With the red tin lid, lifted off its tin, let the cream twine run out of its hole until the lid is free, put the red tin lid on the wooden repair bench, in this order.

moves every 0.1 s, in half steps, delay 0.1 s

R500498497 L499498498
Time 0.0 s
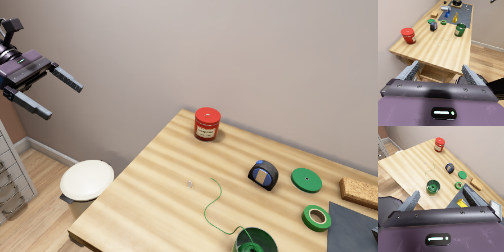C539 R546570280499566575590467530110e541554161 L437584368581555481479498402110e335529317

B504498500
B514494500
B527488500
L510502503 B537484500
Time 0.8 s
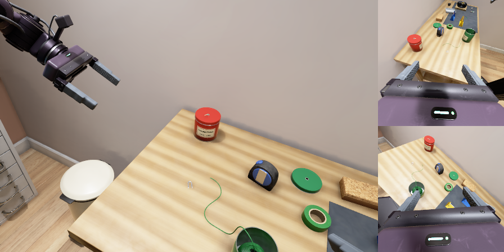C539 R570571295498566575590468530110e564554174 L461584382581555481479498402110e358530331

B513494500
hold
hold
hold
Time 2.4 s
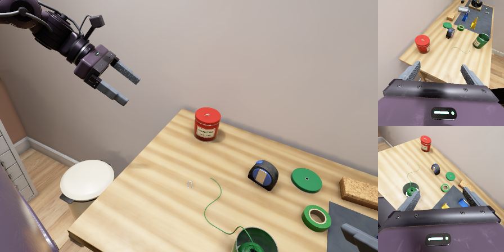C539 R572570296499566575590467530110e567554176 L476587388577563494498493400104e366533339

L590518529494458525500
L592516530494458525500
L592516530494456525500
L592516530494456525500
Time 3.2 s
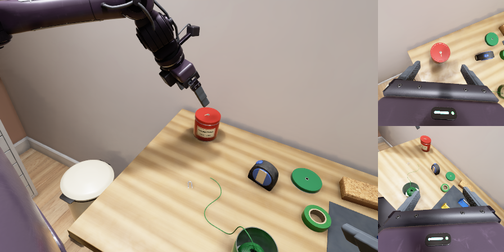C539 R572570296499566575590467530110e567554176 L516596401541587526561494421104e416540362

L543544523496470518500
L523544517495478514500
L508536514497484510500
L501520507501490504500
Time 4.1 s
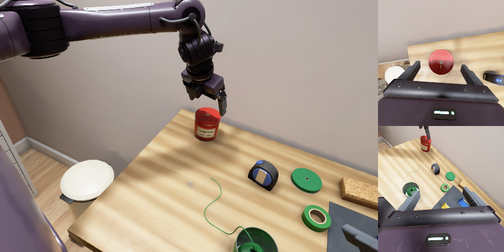C539 R572570296499566575590467530110e567554176 L523606406525592530576500435104e435541361

hold
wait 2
L497514500
L498530501
L502538503
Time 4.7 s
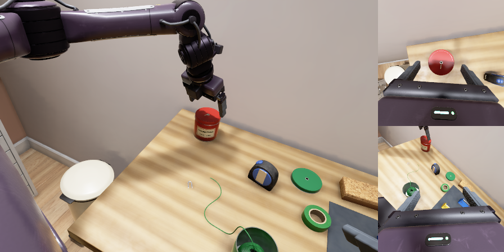C539 R572570296499566575590467530110e567554176 L523608406525592530576500435104e435541361

L506538508
L506530508
L504522505
hold
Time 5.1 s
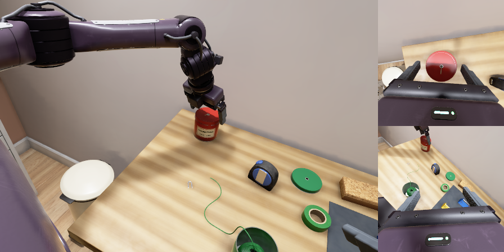C539 R572570296499566575590467530110e567554176 L525617408525592530576500435104e438545360

L497500500
hold
hold
L497498500500500500475
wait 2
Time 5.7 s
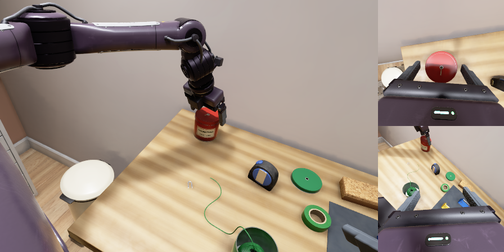C539 R572570296499566575590467530110e567554176 L525617408525592530576500435104e438545360

hold
hold
hold
hold
L496488498500500500493
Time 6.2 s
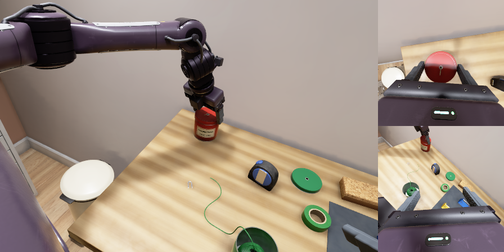C539 R572570296499566575590467530110e567554176 L525617408525592530576500435083e438545360

L496474498500500500504
L497462500
L499456498
L499446498
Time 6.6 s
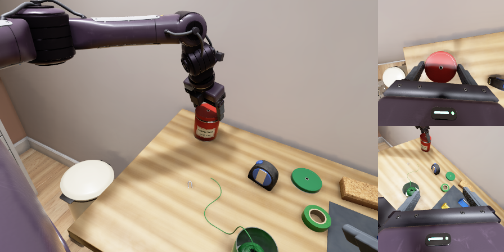C539 R572570296499566575590467530110e567554176 L525612408525592530576500435083e438543360

L496442498
L496450498
L497464500
L497478500
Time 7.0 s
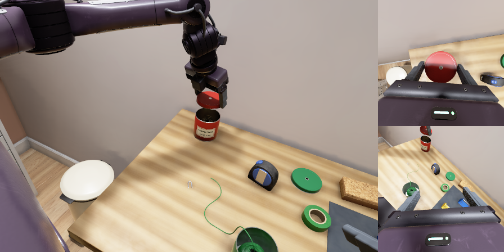C539 R572570296499566575590467530110e567554176 L525600408525592530576500435083e438537361

hold
hold
hold
L485502484
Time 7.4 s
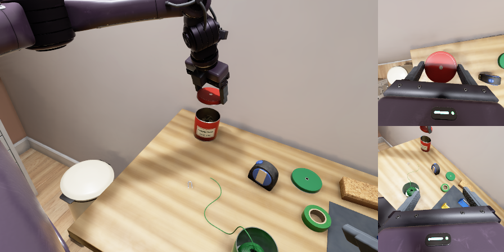C539 R572570296499566575590467530110e567554176 L525598408525592530576500435083e438537361

L470504465
L456508450e446498509
L448510439499502498500e441486508
L440516430e435486505
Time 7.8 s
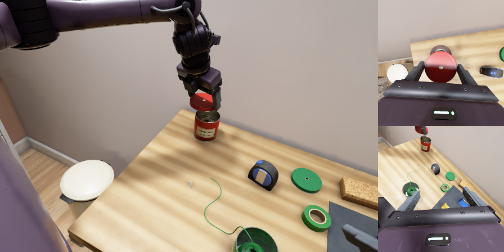C539 R572570296499566575590467530110e567554176 L517600398526592530576500435083e426536363

L440524425e436486502
L446542433e452502497
L457562447e464520495
L473578468
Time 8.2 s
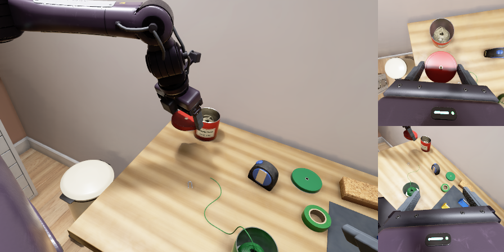C539 R572570296499566575590467530110e567554176 L505609383526592530576500435083e414537362

L486584485
L494580495
L498570497
L498554497
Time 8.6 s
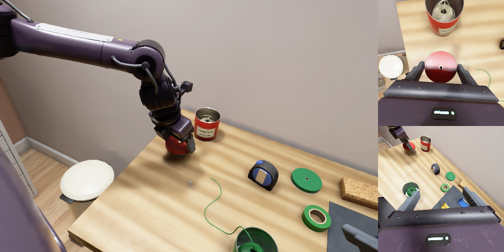C539 R572570296499566575590467530110e567554176 L504627382526592529576500434083e413544361

L496538498
L497524500
L497518500
hold
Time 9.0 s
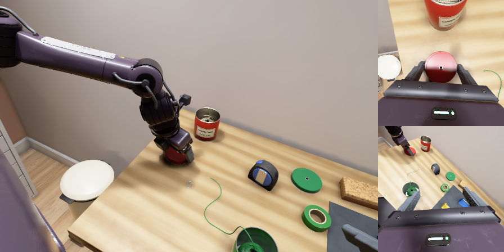C539 R572570296499566575590467530110e567554176 L503634382526592529576500435083e414547361

L499500498
L499500498
hold
L499500498500502500521
hold
L499500498500500500500
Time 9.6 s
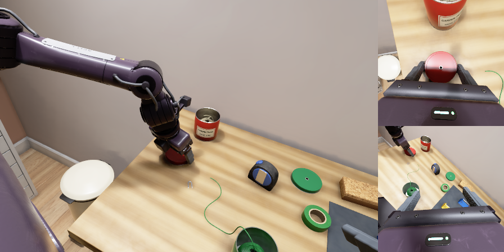C539 R572570296499566575590467530110e567554176 L504634382526592529575500434083e414547361

hold
hold
hold
L497494500
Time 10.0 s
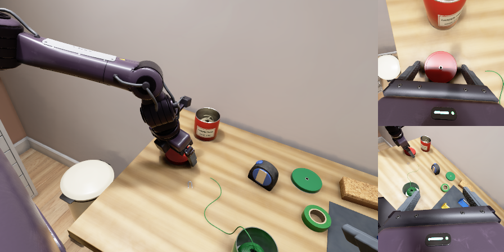C539 R572570296499566575590467530110e567554176 L504635381526592529575500434104e414547361

L496478498
L495460496
L492444493
L489434489
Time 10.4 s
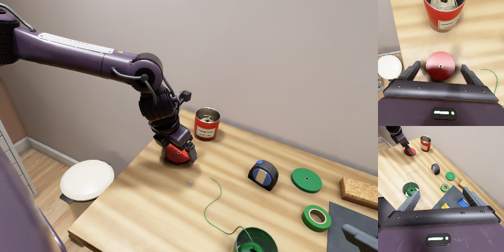C539 R572570296499566575590467530110e567554176 L503627381526592530575500434104e412544361

L484426482498500501500
L476422476
L472430471497500502500
L471442469e490460500
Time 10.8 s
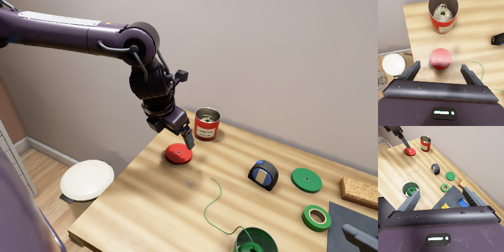C539 R572570296499566575590467530110e567554176 L498610376525593528575500434104e408538361

L476456473497500502500e491454502
Re502492499 L481468479e496462501
L487484487
L494496495
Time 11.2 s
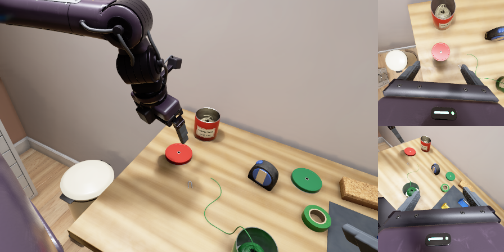C539 R572570296499566575590467530110e567554176 L494603371524593527575500434104e405530361

hold
hold
hold
hold
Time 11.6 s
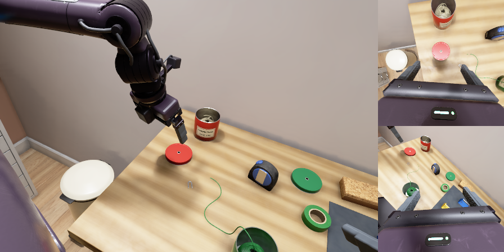C539 R572570296499566575590467530110e567554176 L495603371524593527575500434104e405530361

hold
hold
hold
hold
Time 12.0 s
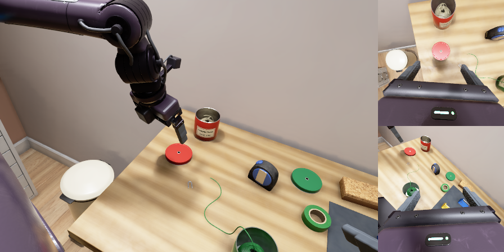C539 R572570296499566575590467530110e567554176 L494603371524593527575500434104e405530361

hold
hold
hold
hold
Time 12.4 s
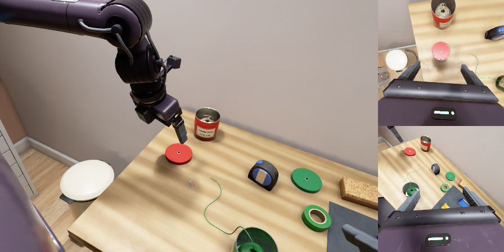C539 R572570296499566575590467530110e567554176 L495603371524593527575500434104e405530361

done
